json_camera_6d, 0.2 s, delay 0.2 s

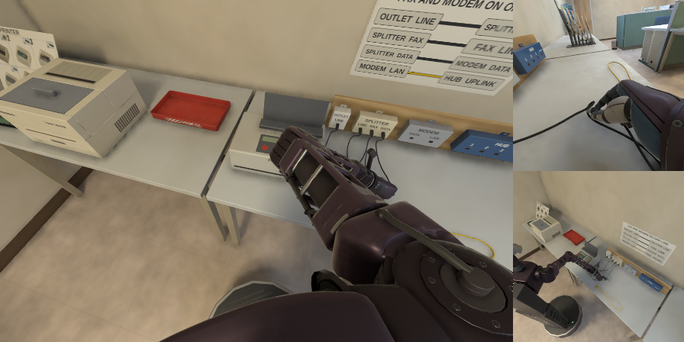R 439 47 706, 50 -2 86, 71 58 -40, 0, tips 12 39 105, 13 57 105, 5 38 53, -8 36 47, -18 35 42. Base. Head -19 55. Camera 656, 0 -57 -82
{"arm": {"position": [0.439, 0.047, 0.706], "rotation": [0.492, -0.815, -0.306, 0.711, 0.579, -0.398], "gripper": 0.000, "thumb": [0.012, 0.039, 0.105], "index": [0.013, 0.057, 0.105], "middle": [0.005, 0.038, 0.053], "ring": [-0.008, 0.036, 0.047], "little": [-0.018, 0.035, 0.042]}, "base": [0.000, 0.000, 0.000], "head": [-0.327, 0.964]}

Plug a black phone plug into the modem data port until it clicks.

{"arm": {"position": [0.443, 0.031, 0.686], "rotation": [0.454, -0.843, -0.289, 0.756, 0.536, -0.376], "gripper": 0.000, "thumb": [0.014, 0.048, 0.101], "index": [0.014, 0.048, 0.103], "middle": [0.005, 0.037, 0.053], "ring": [-0.008, 0.036, 0.047], "little": [-0.018, 0.035, 0.043]}, "base": [0.000, 0.000, 0.000], "head": [-0.327, 0.964]}
